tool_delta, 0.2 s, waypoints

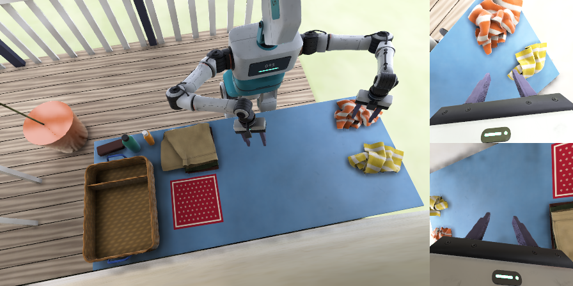R 166 1036 414, 31 93 -18, -94 33 11, 64. L 687 1047 546, 16 98 -11, 89 -19 -41, 64. Base. Camera 1296, -3 93 37, 100 3 0

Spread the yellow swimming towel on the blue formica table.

R500500500500500500500 L501513512500501511478 B500500500
